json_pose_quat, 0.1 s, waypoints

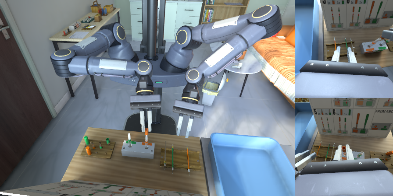R 551 36 925, 76 13 -64, 17 -99 0, 12. L 529 172 887, 72 -16 -67, -22 -98 0, 22. Base. Camera 968 84 1401, -78 -8 -62, -11 99 0
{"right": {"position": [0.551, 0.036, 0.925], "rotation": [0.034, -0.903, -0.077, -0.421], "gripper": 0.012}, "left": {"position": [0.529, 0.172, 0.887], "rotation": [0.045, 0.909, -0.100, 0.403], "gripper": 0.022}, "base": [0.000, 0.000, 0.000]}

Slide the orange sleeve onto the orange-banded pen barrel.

{"right": {"position": [0.551, 0.036, 0.924], "gripper": 0.009}, "left": {"position": [0.529, 0.171, 0.887], "rotation": [0.045, 0.907, -0.102, 0.407]}, "base": [0.001, 0.000, 0.000]}
